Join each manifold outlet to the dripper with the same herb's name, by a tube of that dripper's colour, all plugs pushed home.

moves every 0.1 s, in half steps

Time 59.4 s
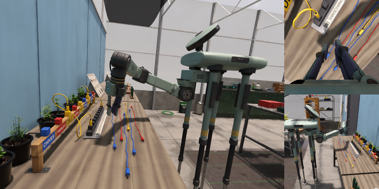C509 R467551417487598516578500563019e497507495

R536536430474544482500e499536468
R533540433476546485500e498536477
R531550438479546489500e496538484
R525562446483546493500e495540491
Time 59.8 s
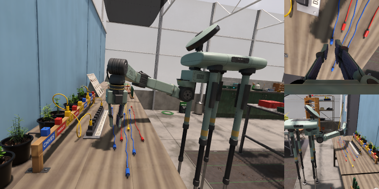C509 R473558405499600504592499538019e497514489

R518566462488534496500e493538498
R511562477493522498500
R504540492
hold
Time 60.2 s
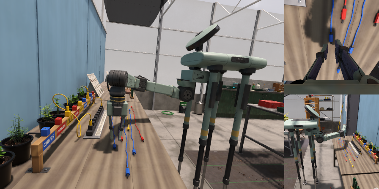C509 R475570400501600498598499521019e496521488

R498500501498500501500
hold
hold
R492532524
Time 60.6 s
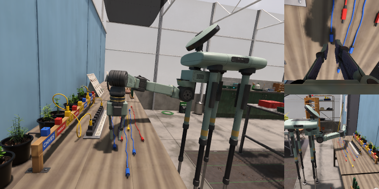C509 R475570400501600497598500521019e495521489

R487562545
R488564538
R497542514e493516517
R500522500
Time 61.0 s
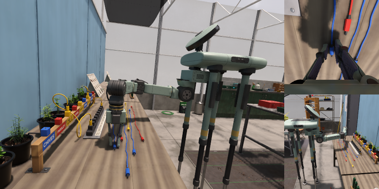C509 R473581406501600497598500521019e493527496

R500512500
hold
R500502500
R500500500500500500481
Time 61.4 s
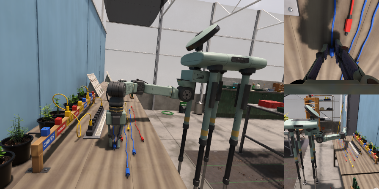C509 R473583406501600497598500521019e492527496

hold
hold
hold
hold
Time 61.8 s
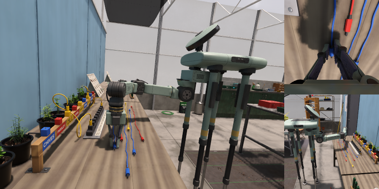C509 R473583406501600497598500521013e492527496

hold
hold
hold
hold
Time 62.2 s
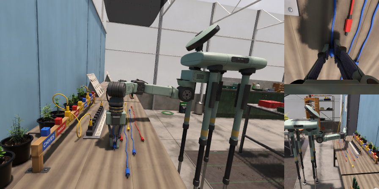C509 R473583406501600497598500521012e492527496

hold
R499472503501498502500
R498442507503492501500
R492414520508478504500
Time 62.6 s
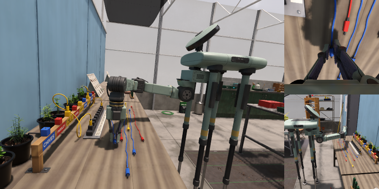C509 R473577407500600498597500524012e493525496

R488406536515464505500e509442497
R483412548520456508500e510440505
R479424559523452511500e509444512
R477444566524454515500e506454521
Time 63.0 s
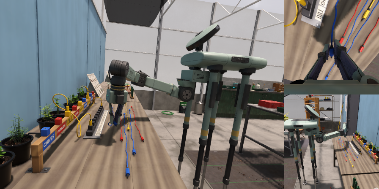C509 R470558417492599511584501554012e494513497

R473454572526456518500e504456535
R470458577525456521500e504454547
R468458582526456525500
R466462589525458529500
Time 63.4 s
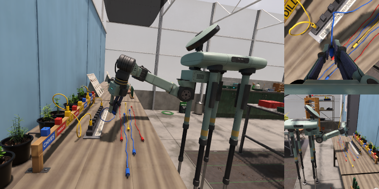C509 R464549434471593523563500578012e495504506

R464464594524462532500
R461468599520466533500e513458595
R461470603520468537500e524456606
R458472609519470540500e524472615
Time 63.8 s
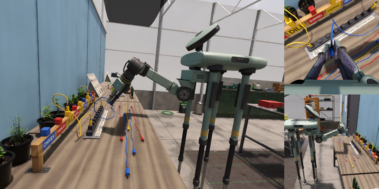C509 R456543455443578526542501591012e499496526

R456472614518472543500e523498623
R452474620516474545500e527514635
R451478624515476548500e537530644
R451482624511480547500e548540640
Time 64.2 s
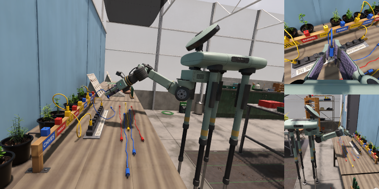C509 R447538480418553520524500597012e505497553

R448486627509482550500e561556646
R447494625507484549500e575554637
R446506628507484549500
R449526618505482543500
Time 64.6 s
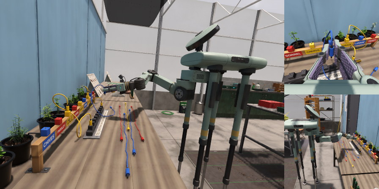C509 R438537503404525513513500599012e521508581

R451552607503482537500
R458584583502484529500
R465604555500488519500
R476600528500492511500
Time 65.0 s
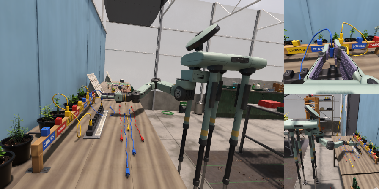C509 R430555521400504501501500600012e534526595

R485576512
R494540502
R497514499
hold
